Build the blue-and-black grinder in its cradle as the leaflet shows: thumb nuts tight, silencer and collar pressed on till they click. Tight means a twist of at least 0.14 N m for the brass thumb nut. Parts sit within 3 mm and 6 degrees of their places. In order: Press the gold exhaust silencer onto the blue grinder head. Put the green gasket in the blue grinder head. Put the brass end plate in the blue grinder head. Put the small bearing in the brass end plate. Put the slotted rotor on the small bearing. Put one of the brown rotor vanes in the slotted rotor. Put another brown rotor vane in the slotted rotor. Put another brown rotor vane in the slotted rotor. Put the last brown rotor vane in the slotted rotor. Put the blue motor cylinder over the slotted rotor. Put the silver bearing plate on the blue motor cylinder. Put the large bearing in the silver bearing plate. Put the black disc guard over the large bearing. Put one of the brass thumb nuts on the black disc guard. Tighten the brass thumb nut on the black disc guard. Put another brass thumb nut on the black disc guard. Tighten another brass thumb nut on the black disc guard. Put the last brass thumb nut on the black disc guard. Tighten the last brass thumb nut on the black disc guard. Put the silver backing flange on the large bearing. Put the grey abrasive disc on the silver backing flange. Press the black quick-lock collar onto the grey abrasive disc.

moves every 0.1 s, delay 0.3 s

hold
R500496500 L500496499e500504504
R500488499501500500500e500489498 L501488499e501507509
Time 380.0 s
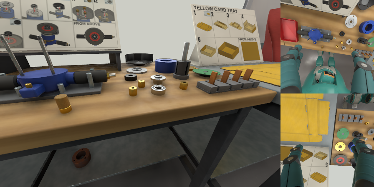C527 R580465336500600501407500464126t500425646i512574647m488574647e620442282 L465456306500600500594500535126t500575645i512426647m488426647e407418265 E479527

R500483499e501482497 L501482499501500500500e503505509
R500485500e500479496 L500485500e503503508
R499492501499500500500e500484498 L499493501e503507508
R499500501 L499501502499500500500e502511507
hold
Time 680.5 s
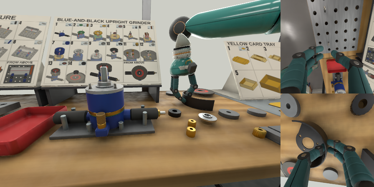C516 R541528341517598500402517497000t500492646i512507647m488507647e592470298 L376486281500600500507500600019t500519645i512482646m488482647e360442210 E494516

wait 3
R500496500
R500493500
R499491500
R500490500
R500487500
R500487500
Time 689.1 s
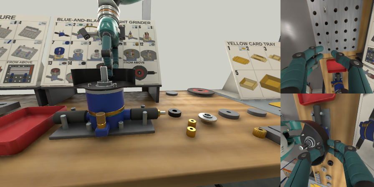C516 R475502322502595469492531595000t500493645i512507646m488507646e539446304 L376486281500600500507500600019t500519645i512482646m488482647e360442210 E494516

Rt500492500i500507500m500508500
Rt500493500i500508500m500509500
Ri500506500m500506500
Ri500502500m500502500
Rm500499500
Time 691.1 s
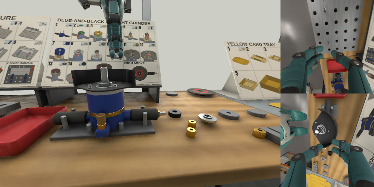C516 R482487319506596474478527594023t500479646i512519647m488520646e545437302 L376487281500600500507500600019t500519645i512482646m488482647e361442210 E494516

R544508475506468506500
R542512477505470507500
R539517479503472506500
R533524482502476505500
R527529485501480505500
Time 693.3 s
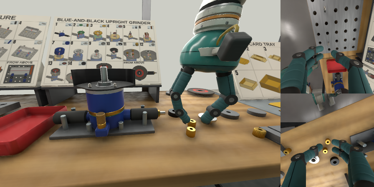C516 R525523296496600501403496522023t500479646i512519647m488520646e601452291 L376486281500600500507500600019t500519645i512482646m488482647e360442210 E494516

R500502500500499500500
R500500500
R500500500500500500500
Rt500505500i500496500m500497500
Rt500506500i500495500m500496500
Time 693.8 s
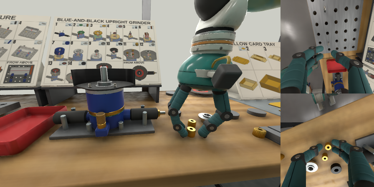C516 R525530295496600501402496521023t500479646i512519647m488520646e600456293 L376486281500600500507500600019t500519645i512482646m488482647e360442210 E494516

hold
Rt500506500i500495500m500496500
Rt500506500i500495500m500496500
Rt500506500i500495500m500496500
Rt500501499i500499500m500500501
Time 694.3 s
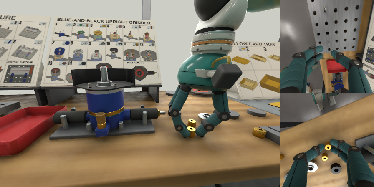C516 R525530295496600501402496521014t500485646i512515647m488516646e600456293 L376486281500600500507500600019t500519645i512482646m488482647e360442210 E494516

Rt500507497i500496498m500496498
Rt500513494i500491496m500491496
Rt500514493i500489495m500489495
Ri500490496
Rt500513494i500490496m500488496
Rt500513494
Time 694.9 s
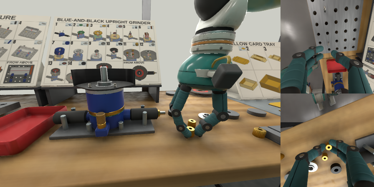C516 R525530295496600501402496521008t500488646i512512646m488515646e600456293 L376486281500600500507500600019t500519645i512482646m488482647e360442210 E494516

R500499500
R500494500t500514494i500489496m500487495
R500488500e501490498
R500484500
R500483500t500515493
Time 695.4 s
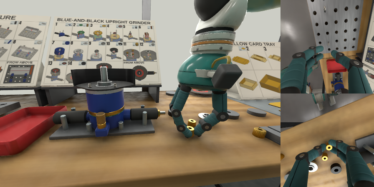C516 R525530295496600501402496521006t500490645i512511646m488514646e600456293 L376486281500600500507500600019t500519645i512482646m488482647e360442210 E494516

R500488500
hold
hold
hold
hold
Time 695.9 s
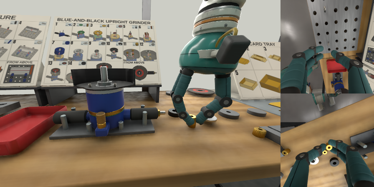C516 R525523295496600501402496521006t500490645i512511646m488514646e600451291 L376486281500600500507500600019t500519645i512482646m488482647e360442210 E494516

R499485501500499500500
R498468501500497500500
R493457502500490500500
R488454502500482500500
R481459503500475500500e482482506
R477467504500469500500e476487510
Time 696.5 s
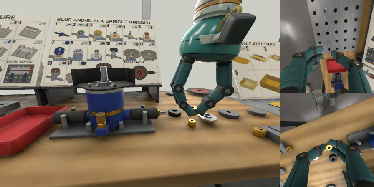C516 R524516296496600501402496519006t500490645i512511646m488514646e601448291 L376486281500600500507500600019t500519645i512482646m488482647e360442210 E494516

R476476504500466500500t500514493m500486494e474493512
R476484504500466500500e474496512
R475488504500466500500
R476492503500466500500
R476494503500466500500
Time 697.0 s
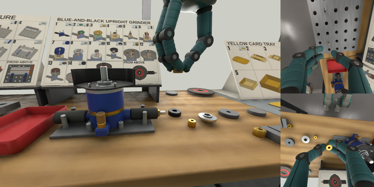C516 R514496297496600499405496470006t500490645i512511646m488514646e591441294 L376486281500600500507500600019t500519645i512482646m488482647e360442210 E494516

R476496504500466500500
R475497504500465501500
R475496503500465501500e473501506
R476496503500466500500
R476496503501466500500
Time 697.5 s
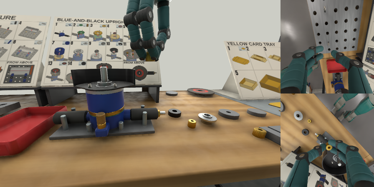C516 R501491299498600496442496419006t500490645i512511646m488514646e576442301 L376486281500600500507500600019t500519645i512482646m488482647e360442210 E494516

R475498503500466501500
R477501503500468501500
R486510502500480500500
R495518500501492500500
R499515500
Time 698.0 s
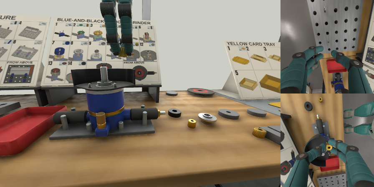C516 R487489301500600495503495400006t500490645i512511646m488514646e561444304 L376486281500600500507500600019t500519645i512482646m488482647e360442210 E494516

R500507500
R500502500
hold
hold
hold
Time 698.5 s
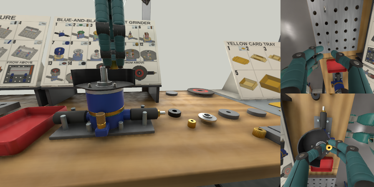C516 R484495302501600496522496402006t500490645i512511646m488514646e556448306 L376486281500600500507500600019t500519645i512482646m488482647e360442210 E494516

R501507501499500501500e504500500
R501514501e504505501
R501515501500500501500
R500512501
R500509501
R500506500
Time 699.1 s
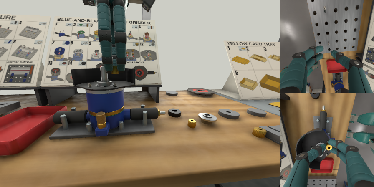C516 R484498302500600495522495402006t500490645i512511646m488514646e558449306 L376486281500600500507500600019t500519645i512482646m488482647e360442210 E494516

hold
R500501500
hold
hold
R501501500500512500500
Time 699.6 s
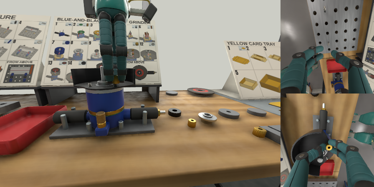C516 R484502302500600496522496402006t500490645i512511646m488514646e558452306 L376486281500600500507500600019t500519645i512482646m488482647e360442210 E494516

R501501500500524500500
R502500500500528500500
R502499500500528500500
R502500499500528500500e504492498
R501500499500529500500
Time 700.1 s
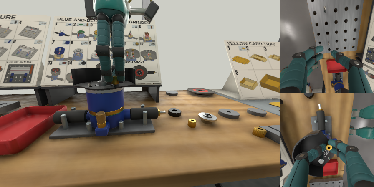C516 R484502302499600496504496400005t500490645i512510646m488514646e559452306 L376486281500600500507500600019t500519645i512482646m488482647e360442210 E494516

R501500499500529500500
R501501499500528500500
R501499499500528499500
R501499499499526499500
R501500499500516500500
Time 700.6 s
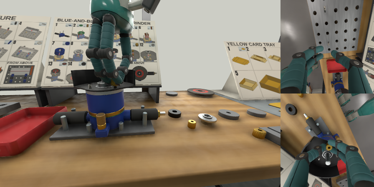C516 R484503302496600497452496412005t500490645i512510646m488514646e561450305 L376487281500600500507500600019t500519645i512482646m488482647e360442210 E494516

R501500500500506500500t500513494i500491496m500485494
hold
hold
Rt500510496i500493497m500488495
Rt500503499i500498499m500496499
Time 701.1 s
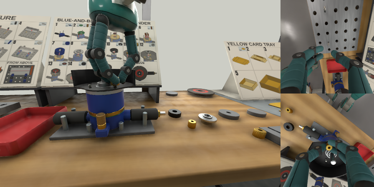C516 R485503301496600499424496435005t500490645i512510646m488514646e561448305 L376487281500600500507500600019t500519645i512482646m488482647e360442210 E494516

Rt500499500i500501500m500501500
Rt500498500i500502500m500502500
Rt500497500i500503500m500503500
Ri500503500
hold
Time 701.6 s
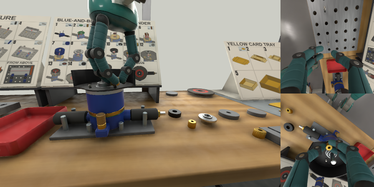C516 R485503301496600498424496435008t500489645i512511646m488515647e561448305 L376487281500600500507500600019t500519645i512482646m488482647e360442210 E494516

Ri500502500
Ri500501500m500500499
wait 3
R498493499501500498500
R497488499502500496500
R498491500t500498500
R499497500t500497500i500501500m500498501
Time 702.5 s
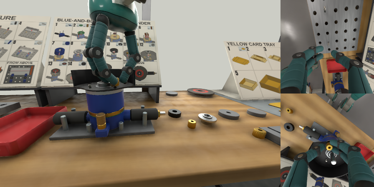C516 R485503301496600498424496435014t500486646i512515646m488519646e561448305 L376487281500600500507500600019t500519645i512482646m488482647e360442210 E494516

Rm500497501
hold
R500500500500497500500t500505500i500496500m500497500
R500500500500484500500t500505500m500494500e498500500
R500500500500471500500t500501500i500499500m500499500
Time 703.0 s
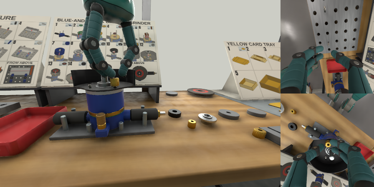C516 R484499301500600500424500435016t500483646i512515646m488518647e558446305 L376487281500600500507500600019t500519645i512482646m488482647e360442210 E494516

R499500500500464500500t500506497i500496498m500493498
R499500501500462500500t500501500i500499500m500497500
R499500501500463500500t500505498i500497499m500496498e499504501
R499501500500463500500t500508497i500494498m500494498
R499500500500463500500t500511495i500492497m500492496
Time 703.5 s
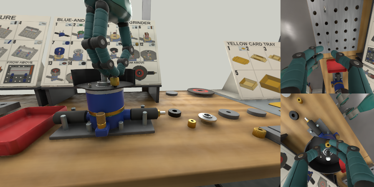C516 R484499301500600500453500412009t500487645i512512646m488513647e558447305 L376486281500600500507500600019t500519645i512482646m488482647e360442210 E494516

R499500500500465501500t500507497i500494498m500495498
R499500500500478501500t500493503i500504502m500504502
Ri500505503
R500500500
hold
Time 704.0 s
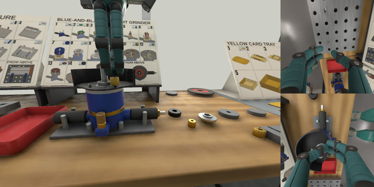C516 R483499302500600500520500402000t500496641i512506644m488506644e557450306 L376486281500600500507500600019t500519645i512482646m488482647e360442210 E494516

hold
R500504501t500499501e502499500
R501508501500503500500e501500500
R502507501500522499500e501500500
R502503500500543499500e503495499
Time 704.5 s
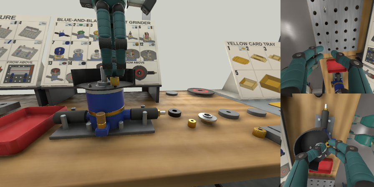C516 R483499301500600500527500404005t500489645i512510647m488510646e557451306 L376486281500600500507500600019t500519645i512482646m488482647e360442210 E494516

R502502500500552500500m500500501
R501502500500554500500i500501500
R501502499500555499500t500501499e501491498
R501501499500551499500m500498500
R501498499500532499500t500502499m500497499
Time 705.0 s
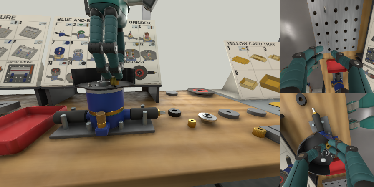C516 R484501302500600500485500401007t500487646i512510647m488512646e558448306 L376486281500600500507500600019t500519645i512482646m488482647e360442210 E494516

R501494500500508500500
R500494501500480500500m500496498
R500498501500458500500
R499500501500448500500t500499500e500508502
R499500501500446501500
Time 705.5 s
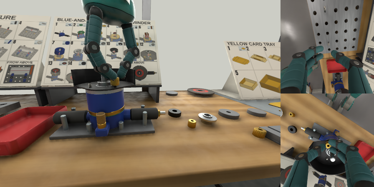C516 R484500301500600500420500441008t500488645i512511647m488513648e558445305 L376486281500600500507500600019t500519645i512482646m488482647e360442210 E494516

R498500501500446500500m500501500
R498501501500450500500e497505501
R499504500500468500500
R500507500500492500500
R501507500500521500500m500501501
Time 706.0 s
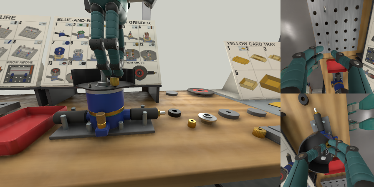C516 R484499302500600500489500401006t500488645i512511647m488510646e558450306 L376486281500600500507500600019t500519645i512482646m488482647e360442210 E494516

R502507501500543500500m500502503
R502506501500553499500m500503503
R502506500500555499500m500504504e502494499
R502506500500556499500m500505504e500491498
R502505500500552499500m500506505e499492498
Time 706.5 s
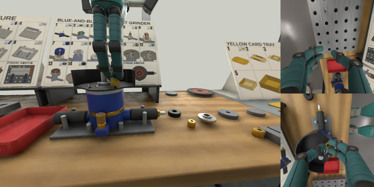C516 R484500302499600500496500400005t500487645i512511647m488508644e558450306 L376486281500600500507500600019t500519645i512482646m488482647e360442210 E494516

R502502501500533499500t500502499i500498499m500504502
R502499501499509499500t500501500i500499500m500504502
R501499502499481499500i500500501
R499500501500458500500i500501501
R499500500500448500500e498505501
